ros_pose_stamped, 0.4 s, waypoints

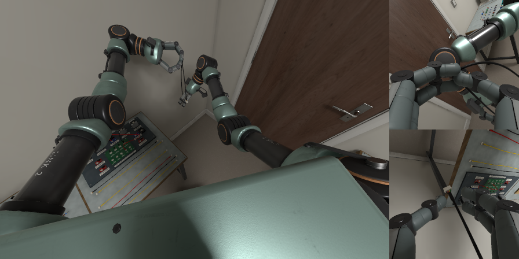R 625 -68 262, -3 51 -86, -76 55 35, 20, tips 0 -19 145, 12 18 146, -12 18 147. L 624 -82 501, -30 -91 -28, -68 41 -61, 0, tips 0 8 129, 12 -1 130, -12 0 130. Base. Camera 122 -15 812, 49 -11 -86, -22 -98 0
right_pose: {position: {x: 0.6248, y: -0.0676, z: 0.2615}, orientation: {x: -0.407, y: 0.875, z: 0.245, w: 0.097}}
right_gripper: {position: 0.0199}
right_thumb: {thumb_x: 0.0000, thumb_y: -0.0191, thumb_z: 0.1454}
right_index: {index_x: 0.0115, index_y: 0.0176, index_z: 0.1464}
right_middle: {middle_x: -0.0115, middle_y: 0.0182, middle_z: 0.1468}
left_pose: {position: {x: 0.6244, y: -0.0824, z: 0.5015}, orientation: {x: 0.222, y: -0.768, z: 0.498, w: 0.337}}
left_gripper: {position: 0.0000}
left_thumb: {thumb_x: 0.0000, thumb_y: 0.0081, thumb_z: 0.1295}
left_index: {index_x: 0.0115, index_y: -0.0007, index_z: 0.1304}
left_middle: {middle_x: -0.0115, middle_y: -0.0004, middle_z: 0.1303}
base: {forward: 0.0000, left: 0.0000, turn_left: 0.000}

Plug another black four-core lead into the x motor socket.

right_pose: {position: {x: 0.6311, y: -0.0605, z: 0.2613}, orientation: {x: -0.408, y: 0.874, z: 0.245, w: 0.098}}
right_gripper: {position: 0.0201}
right_thumb: {thumb_x: 0.0000, thumb_y: -0.0185, thumb_z: 0.1454}
right_index: {index_x: 0.0115, index_y: 0.0178, index_z: 0.1463}
right_middle: {middle_x: -0.0115, middle_y: 0.0183, middle_z: 0.1467}
left_pose: {position: {x: 0.6243, y: -0.0821, z: 0.5016}, orientation: {x: 0.224, y: -0.767, z: 0.496, w: 0.339}}
left_thumb: {thumb_x: 0.0000, thumb_y: -0.0063, thumb_z: 0.1188}
left_index: {index_x: 0.0115, index_y: 0.0109, index_z: 0.1218}
left_middle: {middle_x: -0.0115, middle_y: 0.0115, middle_z: 0.1219}
base: {forward: -0.0001, left: 0.0000, turn_left: 0.000}
